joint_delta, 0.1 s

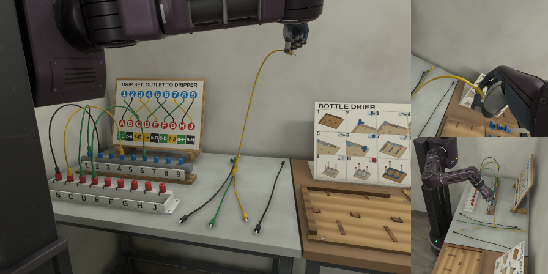R joints 100 65 -81 85 80 -72 22, 565 -351 437, 1 3 -100, 100 0 1, 2, tips 15 28 90, 16 48 91, 6 38 52, -8 37 47, -19 35 43. Torso joints 791. Base. Camera -285 -541 420, 84 47 -27, 49 -87 -1

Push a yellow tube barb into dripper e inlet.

R581520404576555466637498t501511494i501488493m500500500r500500500l500500500 B500500500
